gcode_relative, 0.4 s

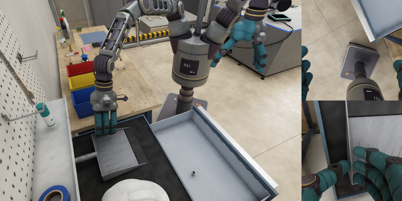R 1021 -289 1010, 33 2 -94, 68 69 25, 6, tips 0 -18 232, 37 15 235, 0 15 235, -37 15 235. L 539 289 1266, 0 0 -100, 29 -96 0, 202, tips 0 120 232, 37 -117 234, 0 -117 234, -37 -117 234. Camera 1485 149 1741, -70 -26 -66, -35 94 0

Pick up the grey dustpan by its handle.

T1 G91 G1 X0.0 Y0.0 Z0.0 A0.0 B0.0 C0.0 S0.0
T1 M100 (thumb) 0.0 9.4 -3.6
T1 M100 (index) 0.0 -4.7 -1.9
T1 M100 (middle) 0.0 -4.6 -1.8
T1 M100 (ring) 0.0 -5.3 -2.4
